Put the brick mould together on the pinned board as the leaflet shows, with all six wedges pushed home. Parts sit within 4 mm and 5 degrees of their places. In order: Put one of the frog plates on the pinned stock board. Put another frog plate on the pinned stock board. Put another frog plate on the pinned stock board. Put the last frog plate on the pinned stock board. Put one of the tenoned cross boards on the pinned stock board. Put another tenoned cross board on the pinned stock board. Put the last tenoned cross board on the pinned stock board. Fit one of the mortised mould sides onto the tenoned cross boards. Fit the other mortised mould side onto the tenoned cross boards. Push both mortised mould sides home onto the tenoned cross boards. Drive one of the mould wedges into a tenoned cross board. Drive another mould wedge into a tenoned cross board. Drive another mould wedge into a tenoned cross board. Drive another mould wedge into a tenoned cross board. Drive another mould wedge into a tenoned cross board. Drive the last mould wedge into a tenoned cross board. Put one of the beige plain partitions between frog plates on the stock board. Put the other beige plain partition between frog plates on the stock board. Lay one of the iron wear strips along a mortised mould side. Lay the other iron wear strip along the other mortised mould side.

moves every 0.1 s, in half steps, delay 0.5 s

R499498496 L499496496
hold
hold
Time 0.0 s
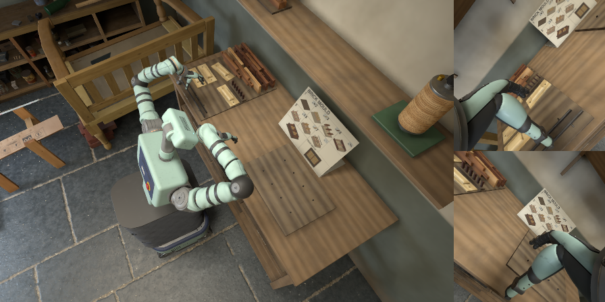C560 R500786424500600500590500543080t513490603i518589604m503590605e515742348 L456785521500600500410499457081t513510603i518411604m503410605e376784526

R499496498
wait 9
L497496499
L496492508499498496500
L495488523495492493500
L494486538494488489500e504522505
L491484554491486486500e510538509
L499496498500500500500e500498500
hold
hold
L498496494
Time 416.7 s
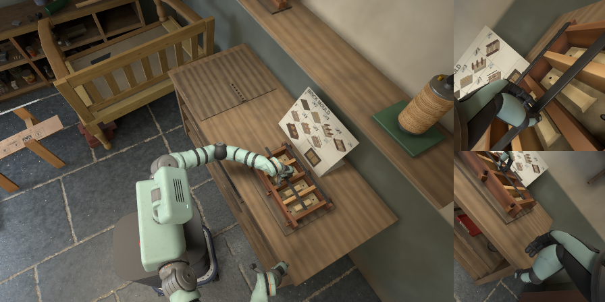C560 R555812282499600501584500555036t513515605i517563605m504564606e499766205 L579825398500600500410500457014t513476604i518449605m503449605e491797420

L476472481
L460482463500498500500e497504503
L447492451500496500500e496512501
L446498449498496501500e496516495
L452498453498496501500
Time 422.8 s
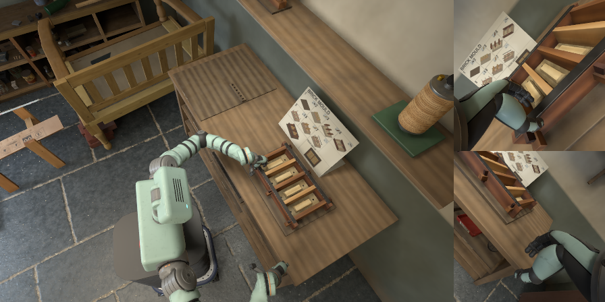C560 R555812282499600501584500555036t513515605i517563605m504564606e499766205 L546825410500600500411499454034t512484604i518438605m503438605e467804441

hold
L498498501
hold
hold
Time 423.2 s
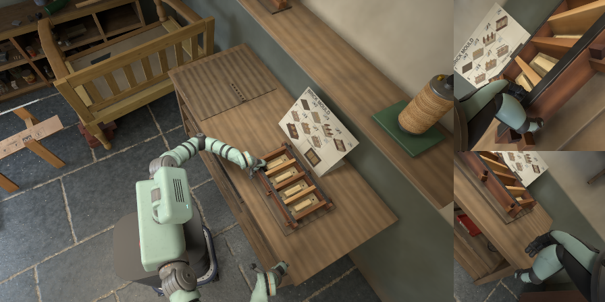C560 R555812283499600501584500555036t513515605i517563605m504564606e499766205 L546834410499600500411499454034t512484604i518438605m503438605e464808440

L504496501
L510496503
L508498504
L503498503
L503496501501500497500
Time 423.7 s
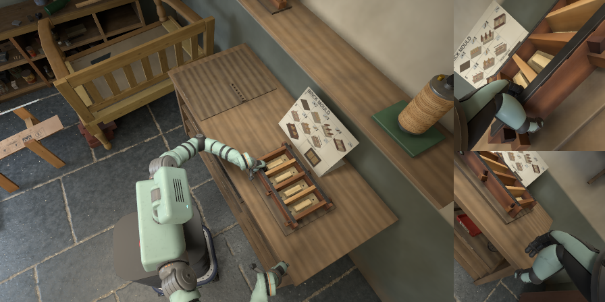C560 R555812282499600501584500555036t513515605i517563605m504564606e499766205 L546835410499600500411499454034t512484604i518438605m503438605e464809440

L503496501
L501496502t501499501
hold
Lt501497500
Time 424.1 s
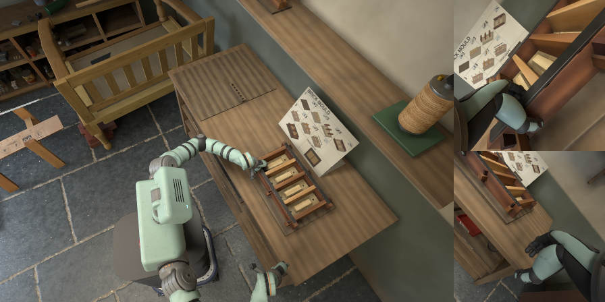C560 R555812282499600501584500555036t513515605i517563605m504564606e499766205 L547835411499600500411499454034t512484604i518438605m503438605e465808439

hold
Lt501496500
hold
Lt501496500
Lt500495499
hold
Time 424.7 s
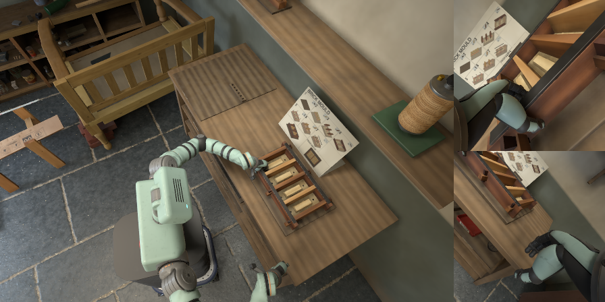C560 R555812282499600501584500555036t513515605i517563605m504564606e499766205 L548835411500600500411500454035t513485605i518438605m503438605e465808439

hold
hold
hold
Lt501495499
L501498502
hold
hold
L501496502
hold
hold
Lt500494500
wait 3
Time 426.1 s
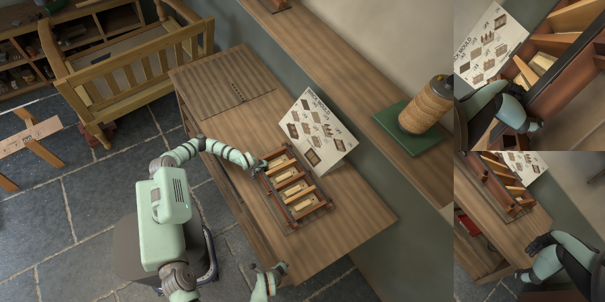C560 R555812282499600501584500555036t513515605i517563605m504564606e499766205 L548835411500600500411500454035t513485604i518438605m503438605e465808439

L492496496
L485490495t501494499
L488464496
L493438498t501500500
L496420499t500504500
L494412500
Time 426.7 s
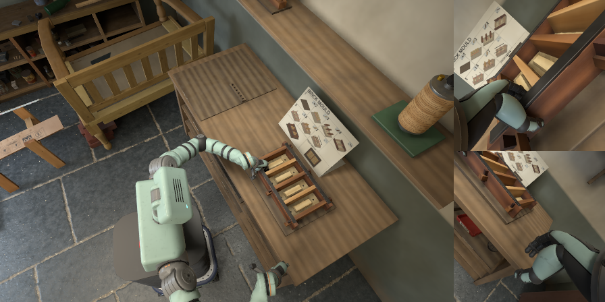C560 R555812282499600501584500555036t513515605i517563605m504564606e499766205 L548835411500600500411500454033t512483605i518438605m503438605e465808439

L477410502t499504500
L458408506
L448416508
L447428506
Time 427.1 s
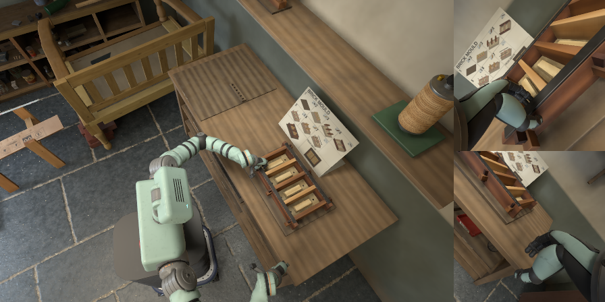C560 R555812283499600501584500555036t513515605i517563605m504564606e499766205 L546824411501600500411501454030t513480604i518438605m503438605e467803441

L455444505
L468460505e488468515
L482478502e496486506
hold
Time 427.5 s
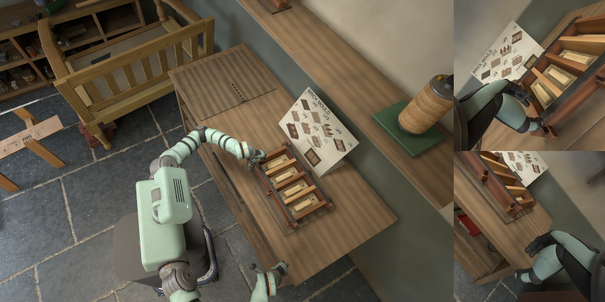C560 R555812282499600501584500555036t513515605i517563605m504564606e499766205 L539805412501600501411501454033t513484604i518438605m503438605e467791447

L498496501
hold
hold
hold
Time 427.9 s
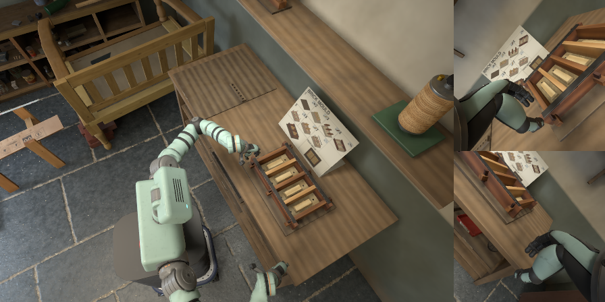C560 R555812283499600501584500555036t513515605i517563605m504564606e499766205 L532796412501600500411501454034t513484604i518438605m503438605e464783450

hold
hold
hold
hold
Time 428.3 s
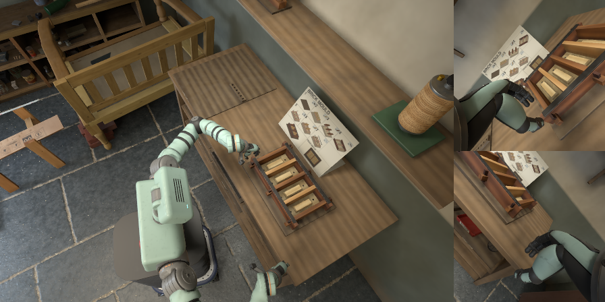C560 R555812283499600501584500555036t513515605i517563605m504564606e499766205 L532796412500600500411500454034t513484604i518438605m503438605e464783451

hold
hold
hold
hold
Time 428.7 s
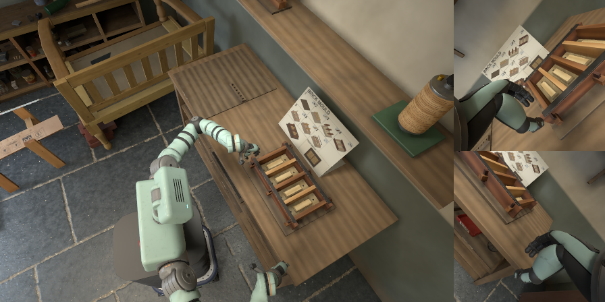C560 R555812283499600500584500555036t513515605i517563605m504564606e499766205 L532796412500600500411500454034t513484604i518438605m503438605e464783451

hold
hold
hold
hold
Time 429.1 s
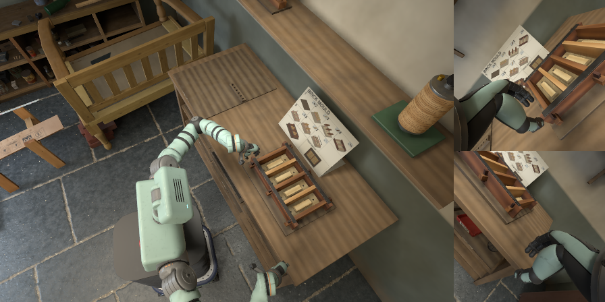C560 R555812283499600501584500555036t513515605i517563605m504564606e499766205 L532796412500600500411500454034t513484604i518438605m503438605e464783451

done
